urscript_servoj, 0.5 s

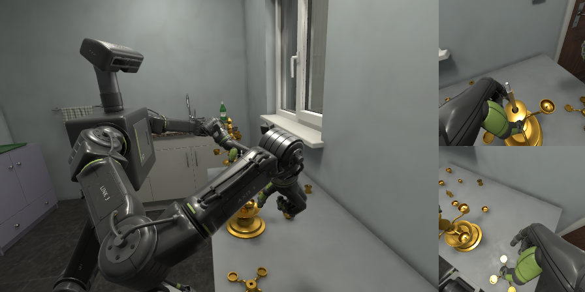R joints 53 56 -33 93 88 -91 30, 475 -280 256, -40 42 -81, 92 17 -36, 30, tips 15 16 124, 15 78 125, 7 44 74, -10 40 66, -22 39 60. L joints 72 33 -75 121 45 -75 93, 451 -13 237, -3 -44 -90, -100 4 1, 28, tips 15 -16 124, 15 -72 125, 6 -45 63, -10 -43 56, -22 -42 51. Torso joints 452. Base. Camera 321 -762 572, 6 96 -28, 99 -9 -8
servoj([0.9213, 0.9794, -0.5693, 1.6259, 1.5367, -1.5891, 0.5323]) # right
rq_move(176) # right
set_thumb([0.015, 0.016, 0.124]) # right
set_index([0.015, 0.078, 0.125]) # right
set_middle([0.007, 0.044, 0.074]) # right
set_ring([-0.010, 0.040, 0.066]) # right
set_little([-0.022, 0.039, 0.060]) # right
servoj([1.2521, 0.5757, -1.3025, 2.1148, 0.7821, -1.3029, 1.6191]) # left
rq_move(181) # left
set_thumb([0.015, -0.016, 0.124]) # left
set_index([0.015, -0.072, 0.125]) # left
set_middle([0.006, -0.045, 0.063]) # left
set_ring([-0.010, -0.043, 0.056]) # left
set_little([-0.022, -0.042, 0.051]) # left
set_torso([0.452])
set_base([0.000, 0.000, 0.0000])

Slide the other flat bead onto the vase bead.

servoj([0.9217, 0.9782, -0.5699, 1.6239, 1.5362, -1.5893, 0.5312]) # right
set_index([0.015, 0.079, 0.126]) # right
set_middle([0.007, 0.044, 0.075]) # right
set_ring([-0.010, 0.040, 0.065]) # right
set_little([-0.021, 0.039, 0.059]) # right
servoj([1.2490, 0.5751, -1.3042, 2.1125, 0.7786, -1.3010, 1.6185]) # left
rq_move(170) # left
set_thumb([0.015, -0.012, 0.124]) # left
set_index([0.015, -0.076, 0.126]) # left
set_ring([-0.011, -0.043, 0.056]) # left
set_base([0.000, 0.000, -0.0001])
